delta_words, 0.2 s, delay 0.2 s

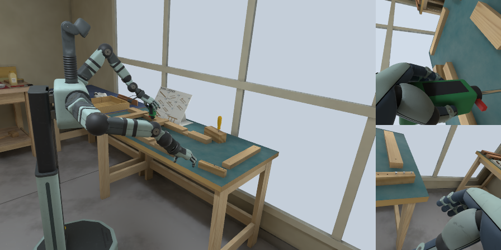R 21 595 1153, -1 89 46, 100 0 1, 77, tips 13 -5 105, 18 84 105, 3 84 106, -11 85 102. L -223 526 1792, 26 87 42, -91 7 42, 36, tips 13 -21 105, 21 -69 106, 4 -69 107, -12 -93 101. Base. Camera 766, 2 33 94, 100 -7 0

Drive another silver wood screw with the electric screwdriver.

R right 1 down 1 near 1 tipaway 0 open 1t500500500m500501500r500500500 L right 1 up 1 near 1 tipaway 0 close 15t503464484i498519497m500513497r500501500 B570407423
